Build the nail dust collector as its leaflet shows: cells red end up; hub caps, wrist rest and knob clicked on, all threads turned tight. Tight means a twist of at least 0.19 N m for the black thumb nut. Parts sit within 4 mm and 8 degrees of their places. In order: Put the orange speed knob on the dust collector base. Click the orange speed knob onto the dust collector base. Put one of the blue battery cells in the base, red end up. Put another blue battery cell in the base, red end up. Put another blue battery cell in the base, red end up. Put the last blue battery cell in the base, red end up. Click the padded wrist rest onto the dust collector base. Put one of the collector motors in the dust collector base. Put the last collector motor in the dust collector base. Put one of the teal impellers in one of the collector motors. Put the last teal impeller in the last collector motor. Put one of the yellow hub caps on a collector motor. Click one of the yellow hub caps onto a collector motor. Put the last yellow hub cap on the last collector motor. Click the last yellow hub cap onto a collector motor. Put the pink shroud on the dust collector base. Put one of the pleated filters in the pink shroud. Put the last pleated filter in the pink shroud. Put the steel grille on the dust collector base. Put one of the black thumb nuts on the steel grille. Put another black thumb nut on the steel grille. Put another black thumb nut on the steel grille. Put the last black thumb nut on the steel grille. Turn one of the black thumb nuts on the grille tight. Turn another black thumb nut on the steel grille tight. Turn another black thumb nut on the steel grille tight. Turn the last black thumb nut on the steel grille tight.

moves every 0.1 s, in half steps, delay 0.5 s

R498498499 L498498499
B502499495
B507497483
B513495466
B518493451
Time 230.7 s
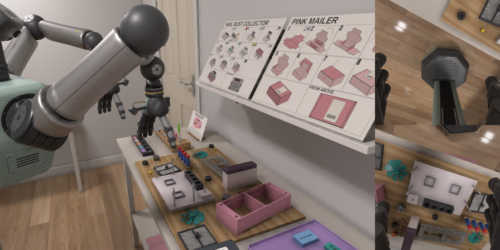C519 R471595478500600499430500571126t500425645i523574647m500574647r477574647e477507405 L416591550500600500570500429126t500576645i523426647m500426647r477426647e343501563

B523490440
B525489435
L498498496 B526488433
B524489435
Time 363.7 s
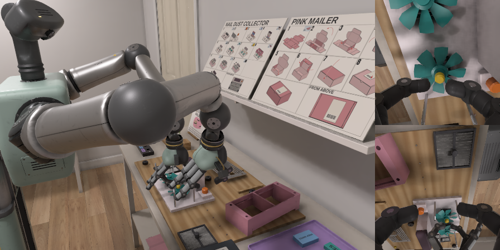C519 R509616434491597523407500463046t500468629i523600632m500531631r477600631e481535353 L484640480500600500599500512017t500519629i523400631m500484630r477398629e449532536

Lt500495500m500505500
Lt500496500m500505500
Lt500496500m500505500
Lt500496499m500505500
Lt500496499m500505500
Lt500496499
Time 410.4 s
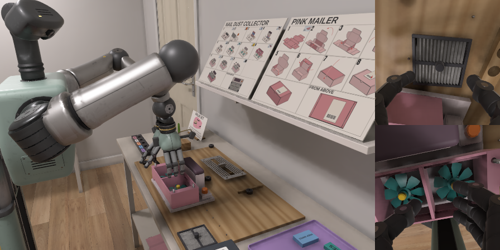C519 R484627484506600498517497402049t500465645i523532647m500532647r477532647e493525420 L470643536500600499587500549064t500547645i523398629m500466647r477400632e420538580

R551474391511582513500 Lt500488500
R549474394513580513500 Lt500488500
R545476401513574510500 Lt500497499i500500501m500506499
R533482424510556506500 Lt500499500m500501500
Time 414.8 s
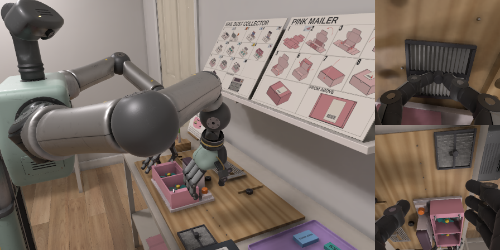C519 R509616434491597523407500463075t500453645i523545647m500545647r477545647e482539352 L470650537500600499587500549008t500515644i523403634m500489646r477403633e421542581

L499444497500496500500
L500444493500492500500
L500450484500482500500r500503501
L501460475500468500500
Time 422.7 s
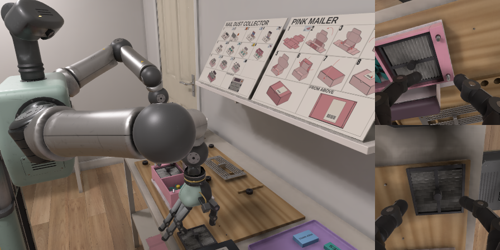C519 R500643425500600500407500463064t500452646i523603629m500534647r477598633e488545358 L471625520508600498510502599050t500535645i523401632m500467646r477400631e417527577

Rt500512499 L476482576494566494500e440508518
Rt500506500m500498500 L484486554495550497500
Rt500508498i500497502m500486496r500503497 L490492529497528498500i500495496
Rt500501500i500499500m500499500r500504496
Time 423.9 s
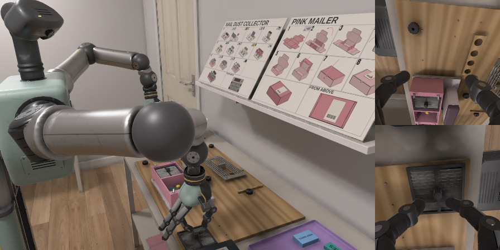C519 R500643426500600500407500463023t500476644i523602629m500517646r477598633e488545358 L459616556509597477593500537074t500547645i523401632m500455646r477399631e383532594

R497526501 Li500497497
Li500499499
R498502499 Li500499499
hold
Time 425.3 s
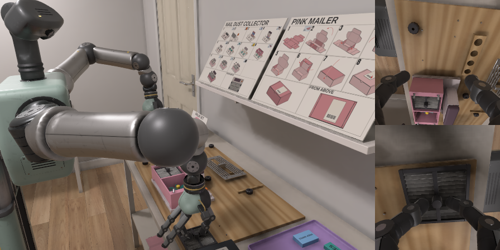C519 R500650426500600500407500463019t500481645i523603629m500517647r477602629e489548360 L460616556509597478593500538074t500547645i523397629m500455646r477399631e383532594

Rt500507497i500497502m500488494r500496504
Rt500511495i500494505m500482491r500494505
Rt500512495i500494505m500481491r500494505
R498494499t500512495i500494505r500494505
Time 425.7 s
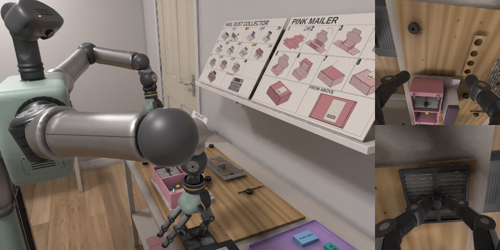C519 R499650426500600500407500463010t500484645i523603629m500512647r477602629e489548360 L459616556509597478593500538074t500547645i523397629m500455646r477399631e383532594

R498476499i500494505r500494505
R498458499t500512495i500493505r500493505 L498498499
R498448499i500493505r500493505
R497446501
R497446501i500494504r500496503e493470500
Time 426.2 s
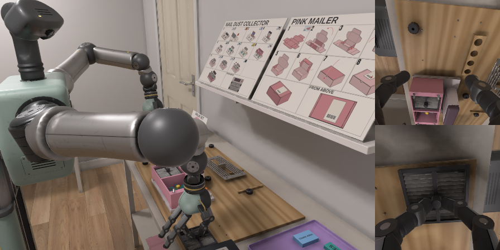C519 R500650426500600500407500463008t500485644i523597633m500511646r477597634e489548360 L460616556509597478593500538074t500547645i523397629m500455646r477399631e383532594

R498444503e492460502
R497446510r500499501e494456510
R492448521e501460522
R487458537e507452539
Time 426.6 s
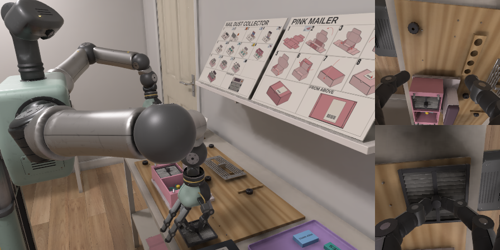C519 R500641426500600500407500463008t500485644i523590639m500511646r477590639e487544358 L460616556509597478593500538074t500547645i523397629m500455646r477399631e383532594

R483468555e515450558
R476480583e527462584
R468490609e535474609
R464498618e534482623
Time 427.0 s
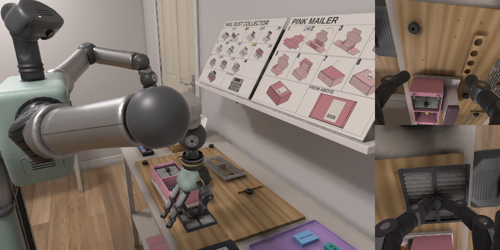C519 R499630428500600501407500463008t500485644i523585642m500511646r477587641e486536360 L460616556509597478593500538074t500547645i523397629m500455646r477399631e383532594

R464498623e527486627
R465498621e519494625
R467500611502498501500e509498615
R473506584
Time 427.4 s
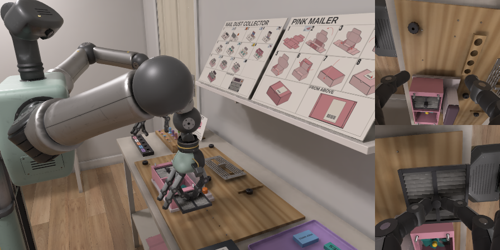C519 R495624443500600500407500463008t500485644i523585642m500511646r477587641e491527377 L460616556509597478593500538074t500547645i523397629m500455646r477399631e383532594

R483512555
R492524525
R497530505
R499520497
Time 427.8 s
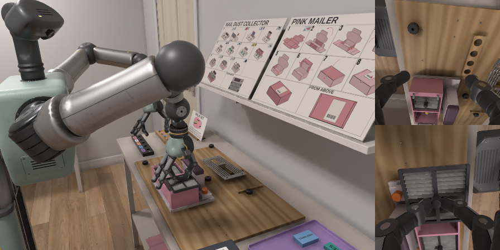C519 R488624469500600500407500463008t500485644i523585642m500511646r477587641e495524404 L460616556509597478593500538074t500547645i523397629m500455646r477399631e383532594

hold
hold
hold
hold
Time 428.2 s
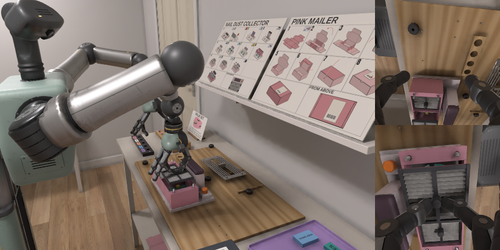C519 R485628480500600500407500462008t500485644i523585642m500511646r477587641e495527413 L459616556509597477593500538074t500547645i523397629m500455646r477399631e383532594

hold
R500498496
hold
hold
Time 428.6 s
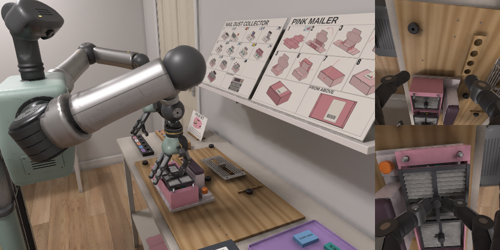C519 R485629480500600500407500462008t500485644i523585642m500511646r477587641e496528413 L459616556509597477593500538074t500547645i523397629m500455646r477399631e383532594

hold
R499502497
R499506497
R498510499
R498508499
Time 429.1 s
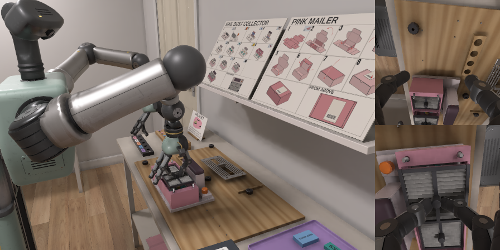C519 R485629480500600500407500462008t500485644i523585642m500511646r477587641e496528412 L459616556509597477593500538074t500547645i523397629m500455646r477399631e383532594

R498506499
R498504499
R499504497
R499506497
R499508497
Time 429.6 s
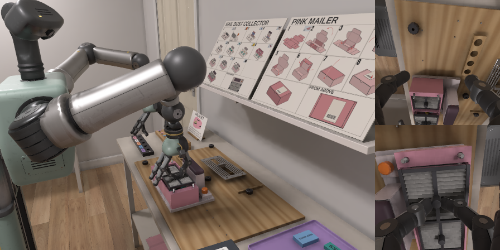C519 R485631480500600500407500462008t500485644i523585642m500511646r477587641e496529413 L460616556509597477593500538074t500547645i523397629m500455646r477399631e383532594

R498508499
R498510499
R499510497
R499508497
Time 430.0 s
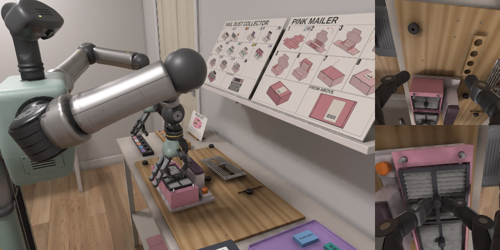C519 R485632480500600500407500462008t500485644i523585642m500511646r477587641e496530413 L459616556509597477593500538074t500547645i523397629m500455646r477399631e383532594

R499504497
hold
R499498497
hold
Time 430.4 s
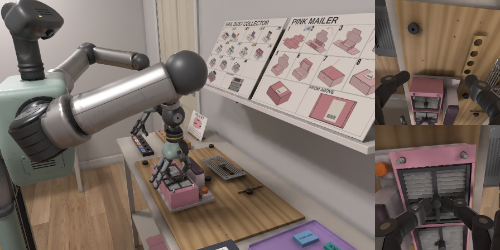C519 R485635480500600500407500462008t500485644i523585642m500511646r477587641e497531414 L459616556509597477593500538074t500547645i523397629m500455646r477399631e383532594

hold
hold
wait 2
Rt500508497m500489496 L521506492506514501500t500497500m500503500r500498498
Rt500501500m500498500 L549514485514532504500t500494500m500507500
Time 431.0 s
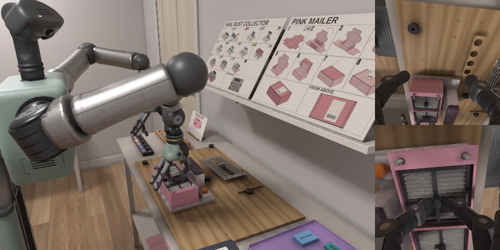C519 R485635480500600500407500462008t500485644i523585642m500511646r477587641e497532414 L459616556509597477593500538074t500547645i523397629m500455646r477399631e383532594

Rt500499500m500501500 L581524474520550505500t500491500m500510500
L603532468526562506500t500489500m500512500
R499496497t500499499m500500499 L612536464531570502500t500488500m500512500e656474395
R498490496t500499500m500501500 L615536464532574498500t500488500m500512500
R498472496t500496500m500504500 L611534466529574494500t500488500m500512500e618516396
R500458493t500491500i500508495m500510499r500507495 L610534468528574491500t500488500m500506500e598532405
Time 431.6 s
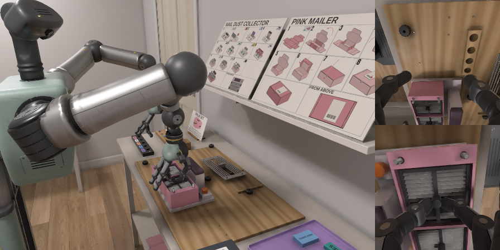C519 R485635480500600500407500462010t500484645i523585642m500512647r477587641e497532414 L469619554502599485599500516065t500543645i523397629m500460646r477400631e399527588

R511460469503498502500t500488500i500512491m500512500r500509493 L613538467528576489500t500496499i500501501m500505499r500498498e583544415
R530468438508500502500t500487500i500512491m500513500r500508495 L612538469524576487500t500499500i500500501m500501500r500497497e566556432
R543472412511502504500t500487500i500508494m500513500r500511491 L607536468521572484500t500498500m500503500e548554447
R550468397515500506500t500487500m500512500 L602534472517568482500t500497500m500503500r500497497e538544453
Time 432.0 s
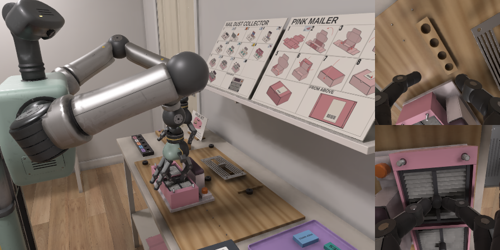C519 R485633480500600500407500462013t500483644i523585642m500514647r477587641e496530413 L494628547499600506593503464039t500530645i523397629m500474646r477400632e430525566

R552468393515500506500t500487500m500512500 L571530482513550487500t500492498i500503502m500510497r500499499e523532469
R552470393513502505500t500487500i500504497m500512500r500505496 L539528493505528491500t500498500i500499499m500501500r500497497e513534489
R550470397513502505500t500488500i500504496m500511500 L515518502501512494500t500497499i500499499m500504499r500497497e506526501
R546472407514500504500t500492500i500504496m500508500 Lt500501501m500496502r500497498e502514504
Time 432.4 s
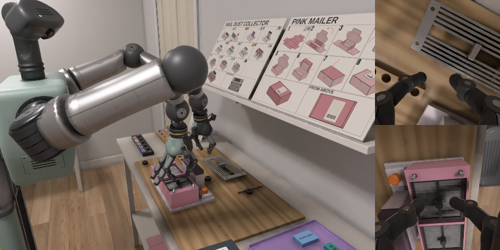C519 R491626468498600506407500462040t500470645i523594637m500527646r477594637e495528395 L519637541515597520560507420030t500525645i523397629m500478646r477400632e444535550

R537476426510500503500t500496500 Li500496496
R523484449505500503500 Lr500496496
R512492477502500501500
Lr500498498
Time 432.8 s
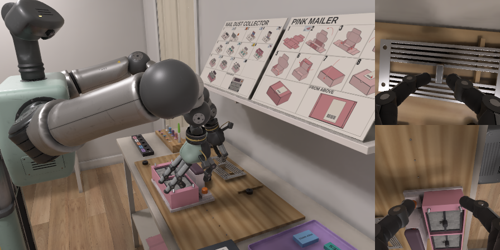C519 R503619445493598517407500463067t500457645i523599632m500541646r477602629e487532364 L530643537526594520538509408021t500521644i523400632m500483645r477401633e448541546

hold
hold
hold
hold
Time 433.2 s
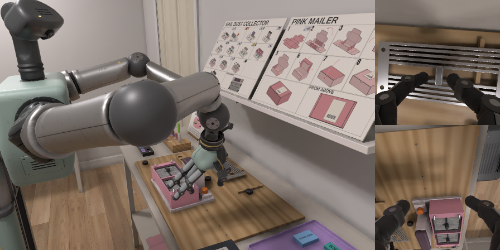C519 R509616433491597523407500463075t500453645i523602629m500545646r477603629e481535352 L530643538527594520538509408024t500522645i523400632m500480647r477398630e448541547

hold
R497498505 L497498501
hold
hold
hold
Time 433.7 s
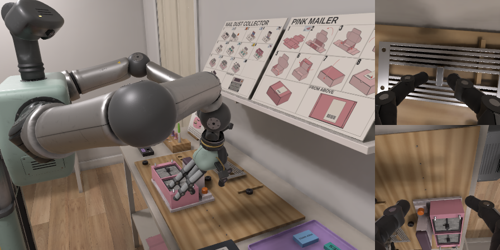C519 R509616434491597523407500463075t500453645i523602629m500545646r477602629e481535352 L530643538527594520538509408024t500522645i523400632m500480647r477397629e448541547

L496514500
L494530499
R497498501 L494536499
L497528501
L497516501
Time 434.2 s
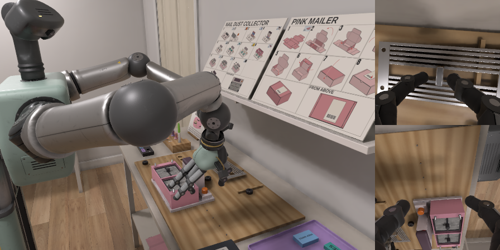C519 R509616434491597523407500463075t500453645i523602629m500545646r477602629e481535353 L530643538527594520538509408024t500522645i523400632m500480647r477397629e448541547

hold
hold
hold
hold
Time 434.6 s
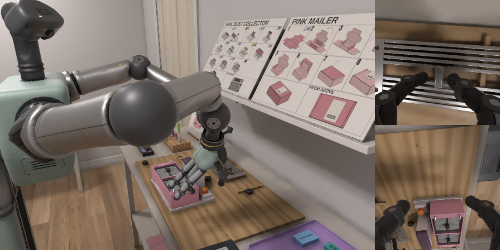C519 R509616434491597523407500463075t500453645i523602629m500545646r477602629e481535353 L530649537527594520538509408024t500522645i523400632m500480647r477397629e448545546

Lt500498500i500497497m500502500
Lt500495500m500505500
Lt500495500
Lt500495500i500497497m500505500
Lt500495500m500505500
Lt500495500m500505500
Lt500497500m500505500
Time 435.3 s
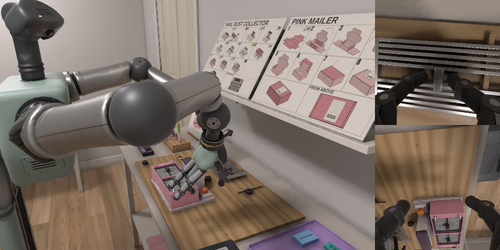C519 R509616434491597523407500463075t500453645i523602629m500545646r477602629e481535353 L530650537527594520538509408023t500521645i523400632m500481647r477397629e449546546

Lt500501500m500505500
Lt500493497i500498498m500511495r500502502
Lt500485493i500501500m500522488r500505505
L497496501t500478489i500504503m500530482r500506505
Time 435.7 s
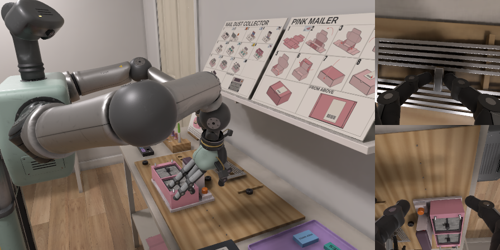C519 R509616434491597523407500463075t500453645i523602629m500545646r477602629e481535353 L530650537527594520538509408012t500516645i523401632m500487647r477397629e449546546

L498478499i500505504m500528483r500506505
L497456501t500479490i500504503m500529483r500506505
L497442501i500503502r500506505
L496440500r500507505
L496438500
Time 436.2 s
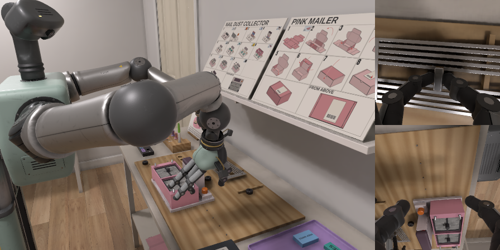C519 R509616434491597523407500463075t500453645i523602629m500545646r477602629e481535353 L530650538527594520538509408006t500514645i523404634m500490646r477400631e449546546

L495440497
L489444491i500498499r500504502
L480448486r500504503
L469454477502500501500r500505503
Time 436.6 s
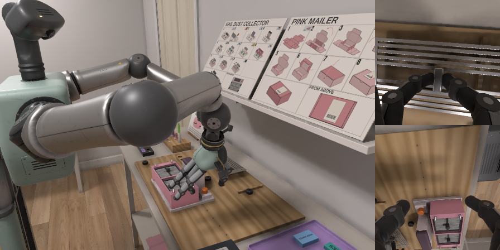C519 R509616434491597523407500463075t500453645i523602629m500545646r477602629e481535353 L530642537527594520538508408006t500513644i523411640m500490646r477406637e447540547

L456464465
L438478447r500500499
L423490433502500501500r500500499
L413496427r500501500
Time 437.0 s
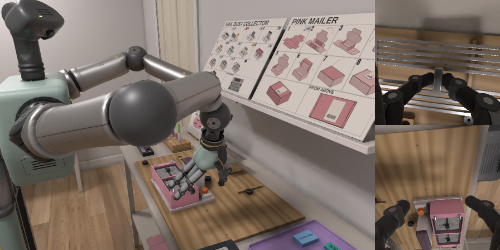C519 R509616434491597523407500463075t500453645i523602629m500545646r477602629e481535353 L529630536527594520538509408006t500513644i523413641m500490646r477412641e444532548

L415496428502500501500r500505502e498480485
L416498427r500506503e503482476
L416498427501500503500
L416496427501500503500e505476456
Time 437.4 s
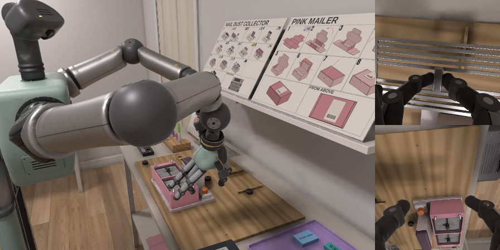C519 R509616434491597523407500463075t500453645i523602629m500545646r477602629e481535353 L518624527527594521538510408006t500513644i523411640m500490646r477416642e441526549

R497498501 L415498428e503468444
L425498434502500501500e506478447
L435502445e509492457
L458514466
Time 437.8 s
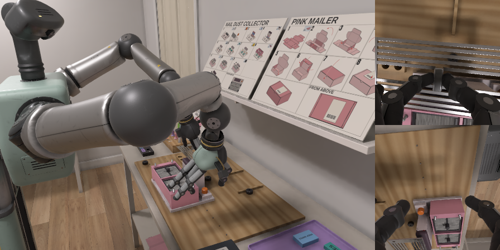C519 R509616434491597523407500463075t500453645i523602629m500545646r477602629e481535353 L500624510526594522538511408006t500513644i523411640m500490646r477420644e441522545

L482524487
L492518498
hold
L497496501502500501500
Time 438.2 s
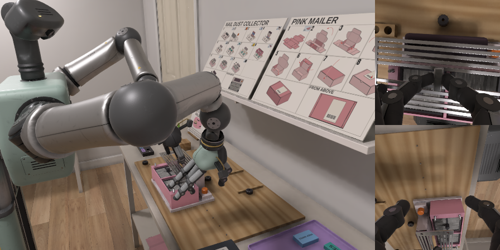C519 R509616434491597523407500463075t500453645i523602629m500545646r477602629e481535353 L483624496526594524538513408006t500513644i523411640m500490646r477422645e442517535

hold
L497496501500500500500
hold
L499502502498498499500
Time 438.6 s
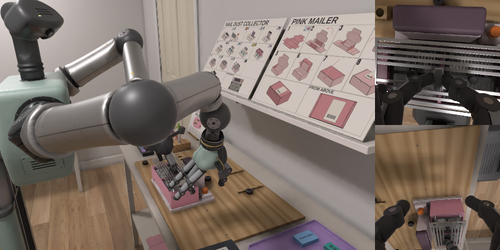C519 R509616434491597523407500463075t500453645i523602629m500545646r477602629e481535353 L480628493525594524538513408006t500513644i523411640m500490646r477422645e444519533

L500506500499496497500
L500508500499496497500
L498508499
L497508501
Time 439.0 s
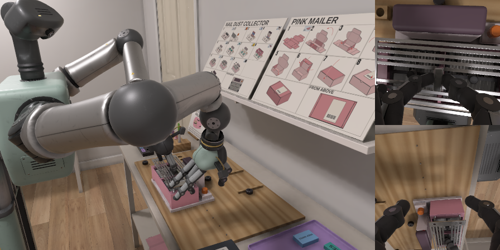C519 R509616434491597523407500463075t500453645i523602629m500545646r477602629e481535353 L480628492525594524538514408006t500513644i523411640m500490646r477422645e444519532

L497508501
L497496501
hold
hold
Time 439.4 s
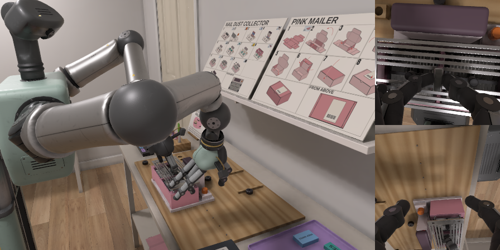C519 R509616434491597523407500463075t500453645i523602629m500545646r477602629e481535353 L480630492525594524540513409006t500513644i523411640m500490646r477422645e445520532

hold
hold
hold
hold
